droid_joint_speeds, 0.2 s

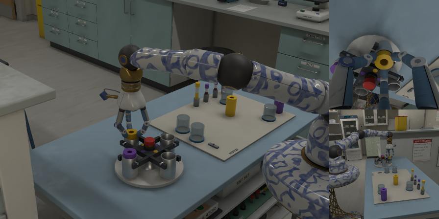R joints -57 68 -64 57 57 83 98, 575 325 103, -1 1 -100, 0 -100 -1, 32, tips 0 -24 145, 20 12 145, -20 12 145. Torso joints 527. Base. Camera -310 1124 764, 61 -66 -44, -72 -69 3

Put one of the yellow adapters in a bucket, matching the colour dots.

[0.00, 0.04, 0.01, 0.02, 0.03, -0.04, -0.01, 0.88, 0.000, 0.000, 0.000, 0.000, 0.000, 0.000, 0.000, 0.000, 0.000, 0.001, 0.000, 0.000, 0.00]
